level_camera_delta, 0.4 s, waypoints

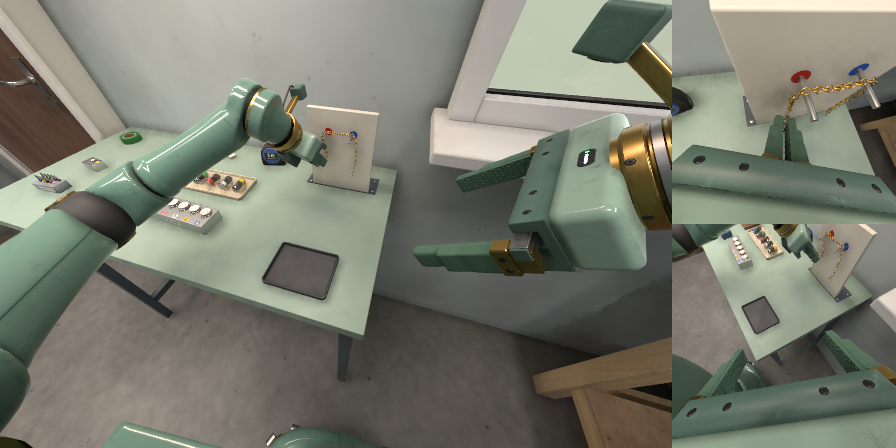R 125 171 171, -49 73 48, 59 -13 80, 110. L -39 297 484, 43 74 52, 77 1 -64, 5. Camera 1238, 0 74 68, 100 0 0

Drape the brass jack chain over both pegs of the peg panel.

R500500500 L500501501500500500519
